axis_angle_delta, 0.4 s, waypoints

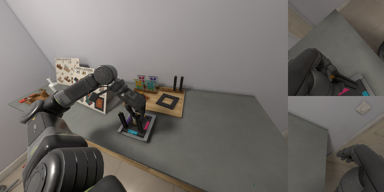R 417 -127 402, 0 0 -100, 100 0 0, 96, tips 15 -12 123, 21 106 124, 4 106 125, -13 107 122, -28 104 102. L 296 303 157, -1 0 -100, -37 93 0, 4, tips 15 -33 124, 16 -59 126, 7 -45 63, -10 -42 56, -22 -42 51. Base. Head 44 31. Camera 141 64 493, 52 59 -62, 69 -72 -12

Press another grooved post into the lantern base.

right position: 0.1 0.0 0.0; rotation: 0.45 0.89 -0.09 0.2; thumb: 0.0 0.0 0.0
left position: 0.1 0.0 -1.0; rotation: -0.80 -0.03 0.60 1.2; gripper: 0.0; thumb: 0.3 -2.0 -0.7; index: 0.4 2.0 -0.8; middle: 0.0 0.0 0.0; ring: 0.0 0.1 0.1; little: 0.0 0.0 0.0
base: 0.0 0.0 0.0
